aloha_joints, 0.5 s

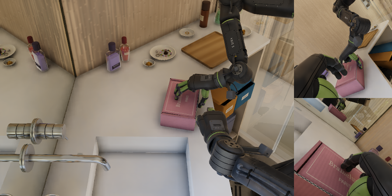R joints 87 17 -122 118 19 -89 122, 456 -35 910, 32 -2 -95, 95 -3 32, 79, tips 15 0 124, 23 93 125, 7 94 125, -10 40 66, -21 39 59. L joints 39 78 -51 114 139 -47 -75, 377 198 1017, 10 -47 -88, -16 86 -48, 49, tips 15 -15 124, 24 -79 125, 6 -79 125, -10 -40 66, -21 -39 60. Torso joints 470. Base. Camera 456 831 1715, 13 -72 -68, -98 -18 0
[0.687, 1.354, -0.883, 1.992, 2.418, -0.828, -1.303, 0.51, 0.015, -0.015, 0.124, 0.024, -0.079, 0.125, 0.006, -0.079, 0.125, -0.010, -0.040, 0.066, -0.021, -0.039, 0.060, 1.513, 0.301, -2.124, 2.054, 0.325, -1.552, 2.122, 0.82, 0.015, 0.000, 0.124, 0.023, 0.093, 0.125, 0.007, 0.094, 0.125, -0.010, 0.040, 0.066, -0.021, 0.039, 0.059, 0.470, 0.000, 0.000, 0.000]

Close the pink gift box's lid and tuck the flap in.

[0.692, 1.360, -0.881, 1.990, 2.421, -0.837, -1.299, 0.51, 0.015, -0.015, 0.124, 0.024, -0.079, 0.125, 0.006, -0.079, 0.125, -0.010, -0.040, 0.066, -0.021, -0.039, 0.060, 1.576, 0.379, -2.158, 1.888, 0.302, -1.200, 1.994, 0.80, 0.014, 0.002, 0.124, 0.023, 0.093, 0.125, 0.007, 0.094, 0.127, -0.010, 0.040, 0.066, -0.021, 0.039, 0.058, 0.469, 0.000, 0.000, 0.000]
